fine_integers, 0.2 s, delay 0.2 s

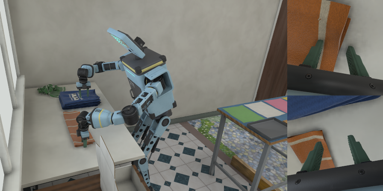R 452 -264 944, 0 0 -100, -100 1 0, 50. L 566 228 815, 0 -10 -100, -2 100 -10, 48. Base. Camera 809 1556 1769, -41 -82 -40, -90 43 6
45222,-26382,94373,-22034,22355,-14,5047,56578,22797,81524,-285,31349,-1504,4783,0,0,0

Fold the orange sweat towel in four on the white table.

45319,-26362,94332,-22037,22359,-8,5047,56525,22616,81028,-287,31343,-1536,4105,0,0,-1
